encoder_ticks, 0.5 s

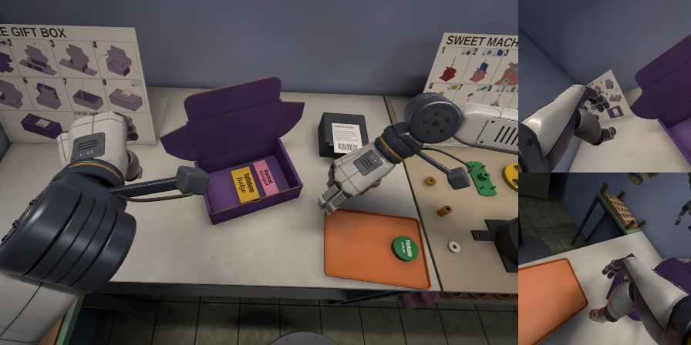R joints 94 53 -99 106 120 -59 -55, 469 -140 127, 1 0 -100, -14 99 0, 75, tips 15 1 124, 24 92 125, 7 92 126, -10 40 66, -21 39 59. L joints 70 53 -50 122 37 -85 56, 591 228 290, 42 2 -91, -91 -3 -42, 40, tips 15 -20 125, 23 -74 126, 7 -74 125, -10 -40 66, -21 -39 59. Torso joints 661. Camera 314 118 631, 47 -18 -87, -31 -95 3
3121,2651,922,3259,3418,1376,1420,75,15,1,124,24,92,125,7,92,126,-10,40,66,-21,39,59,2846,2655,1478,3441,2475,1084,2690,40,15,-20,125,23,-74,126,7,-74,125,-10,-40,66,-21,-39,59,661

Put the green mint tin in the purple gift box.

3101,2952,899,3433,3423,1286,1244,75,15,2,124,24,92,125,7,91,126,-10,40,66,-21,39,59,2851,2653,1479,3439,2478,1079,2688,39,15,-20,125,23,-74,126,7,-73,125,-10,-40,65,-21,-39,59,658
